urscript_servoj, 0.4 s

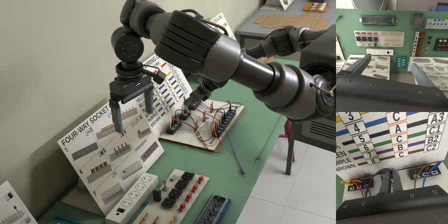R joints 72 23 -101 61 -23 -22 -75, 774 -196 86, 69 15 -71, 20 -98 0, 7. L joints 150 51 -142 103 -83 32 127, 450 470 429, 0 0 -100, 0 100 0, 110. Torso joints 797. Base. Camera -252 1170 998, 56 -67 -49, -78 -62 -5
servoj([1.2582, 0.3979, -1.7696, 1.0583, -0.3947, -0.3923, -1.3015]) # right
rq_move(238) # right
servoj([2.6244, 0.8922, -2.4847, 1.7949, -1.4521, 0.5663, 2.2167]) # left
rq_move(0) # left
set_torso([0.797])
set_base([0.000, 0.000, 0.0000])

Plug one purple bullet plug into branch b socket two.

servoj([1.2295, 0.3775, -1.7802, 1.0079, -0.3596, -0.3718, -1.3203]) # right
rq_move(255) # right
set_base([0.000, 0.000, -0.0001])
